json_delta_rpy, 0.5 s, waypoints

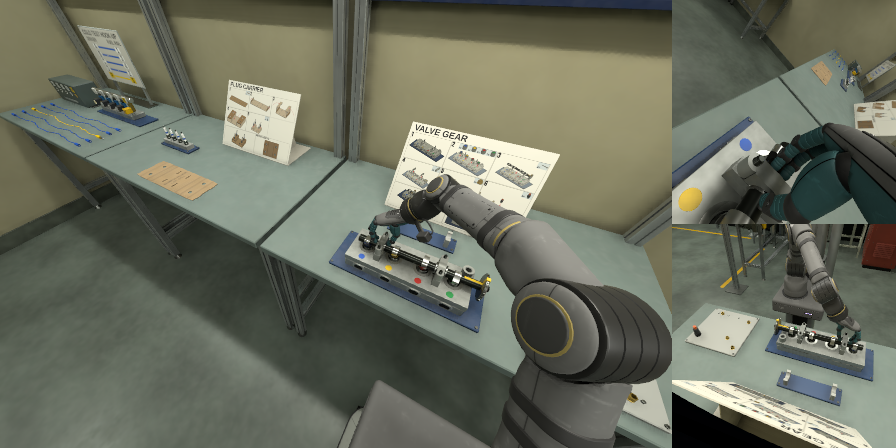R 454 301 94, 0 -1 -100, -3 100 -1, 23, tips 13 21 104, 21 57 105, 6 57 106. Base. Camera 10 199 597, 61 34 -71, 49 -87 0

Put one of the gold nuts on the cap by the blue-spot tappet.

{"arm": {"position": {"x": -0.1, "y": -0.7, "z": 33.1}, "grip": 0.35, "thumb": {"thumb_x": 0.0, "thumb_y": -2.3, "thumb_z": 0.0}, "index": {"index_x": -1.0, "index_y": 1.6, "index_z": 0.0}, "middle": {"middle_x": 0.0, "middle_y": 2.2, "middle_z": -1.0}}}
